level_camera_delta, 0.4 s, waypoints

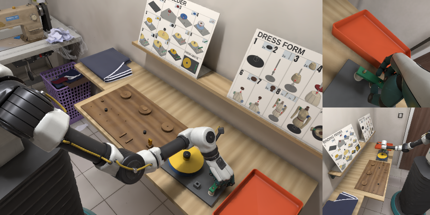R 302 881 575, 3 100 -1, 74 -3 -67, 11, tips 17 28 107, 18 63 109, 6 45 63, -10 43 56, -22 41 51. Base. Camera 919, 5 66 75, 100 -8 0

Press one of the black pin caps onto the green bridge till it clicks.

R500493500500500500507t500496499i499507499m500499510r500497508l500498506 B500500500
